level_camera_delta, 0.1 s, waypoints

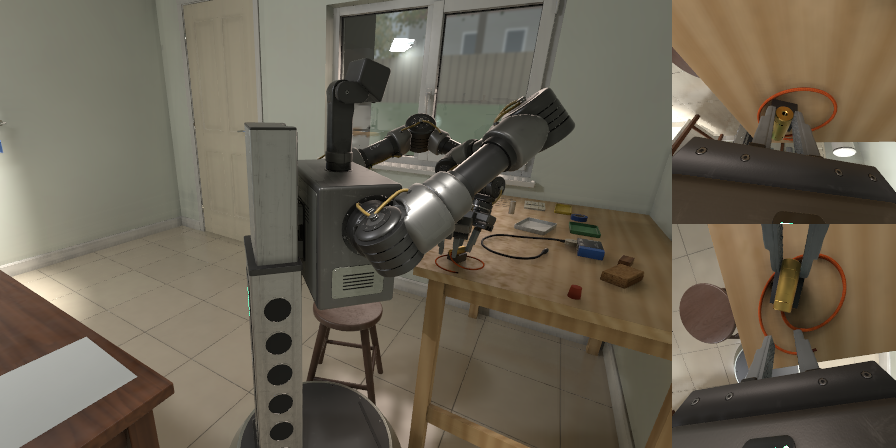R 350 410 978, 13 96 26, 86 2 -51, 28. L 423 420 1043, -33 92 -22, 56 0 -83, 25. Base. Camera 459, 1 32 95, 100 -3 0

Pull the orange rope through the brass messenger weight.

R520505490506431499500 L500500500500499499476 B500500500
